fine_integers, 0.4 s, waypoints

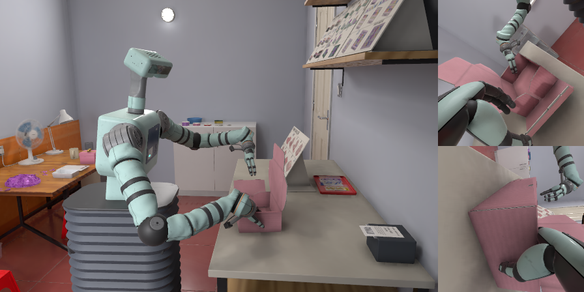R 525 -123 33, 59 14 -79, -1 99 16, 7, tips 15 38 104, 18 56 105, 4 58 105. L 500 235 126, 17 -19 -97, -10 97 -21, 45, tips 13 -10 104, 18 -68 105, 3 -68 105. Base. Camera 433 -1316 573, -5 98 -20, 100 5 -2
52467,-12312,3309,545,24964,2108,665,1509,3778,10363,1795,5605,10454,366,5802,10473,49981,23460,12627,-1807,29654,-2971,4498,1267,-1047,10432,1775,-6810,10519,328,-6798,10511,0,0,0

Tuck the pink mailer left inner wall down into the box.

52566,-12456,2666,418,24723,1965,0,1340,4624,10046,1774,5491,10428,366,5580,10400,50058,29043,6418,-1772,30635,-5638,4534,1271,-1037,10433,1770,-6883,10517,354,-6862,10504,-10,11,3
